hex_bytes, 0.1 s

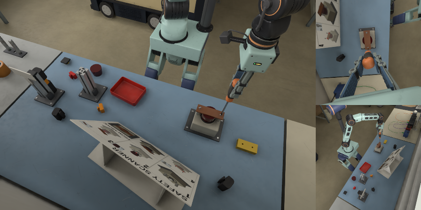R 248 480 369, 1 100 -1, 19 0 98, 31. Base. Camera 1573, 0 84 53, 100 0 0

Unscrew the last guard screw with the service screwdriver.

80E7FC8007FB804575FFF800800800
